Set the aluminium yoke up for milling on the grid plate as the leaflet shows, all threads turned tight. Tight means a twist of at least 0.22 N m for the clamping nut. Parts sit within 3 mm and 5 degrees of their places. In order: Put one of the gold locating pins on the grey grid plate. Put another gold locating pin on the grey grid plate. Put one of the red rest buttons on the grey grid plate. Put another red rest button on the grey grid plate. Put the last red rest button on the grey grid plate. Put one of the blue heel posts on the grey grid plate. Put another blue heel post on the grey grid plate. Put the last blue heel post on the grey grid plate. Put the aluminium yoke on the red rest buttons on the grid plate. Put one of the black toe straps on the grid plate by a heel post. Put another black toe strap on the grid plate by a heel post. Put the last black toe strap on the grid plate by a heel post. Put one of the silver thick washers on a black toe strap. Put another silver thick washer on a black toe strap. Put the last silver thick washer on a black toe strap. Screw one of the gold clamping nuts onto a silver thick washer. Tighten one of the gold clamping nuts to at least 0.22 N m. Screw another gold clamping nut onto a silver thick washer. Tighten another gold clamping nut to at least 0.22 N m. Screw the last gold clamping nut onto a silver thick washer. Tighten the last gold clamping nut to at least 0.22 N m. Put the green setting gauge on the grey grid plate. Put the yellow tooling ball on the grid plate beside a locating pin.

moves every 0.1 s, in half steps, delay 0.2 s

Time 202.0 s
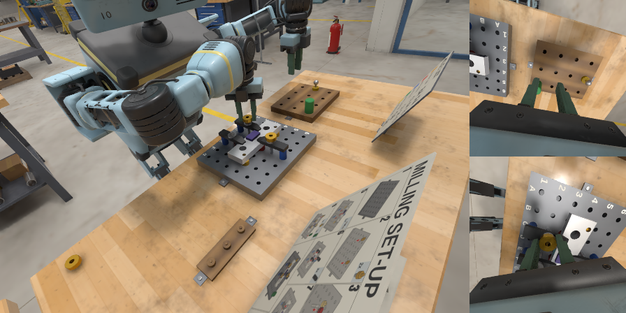C541 R494605415500600500595500470032e450554352 L539587456500600500567500575034e540553531

R496500500500614500500e498484500
R496500500500614500500
R496500500500614500500
R496500500500614500500
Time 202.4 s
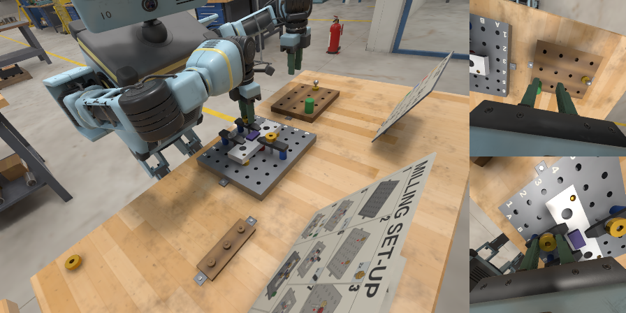C541 R494605415500600500538500408032e450551353 L539587456500600500567500575034e540553531

R496500502500614500500
R496500502500614500500e496476504
R496500502500614500500
R496500502500614500500
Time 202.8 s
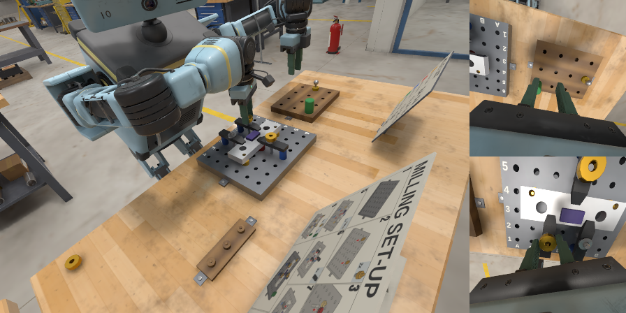C541 R494605415500600500454500411032e449548353 L539587456500600500567500575034e540553531

R496500502500614500500
R496502502500606500500
R498500502500566500500
R498500502500522500500
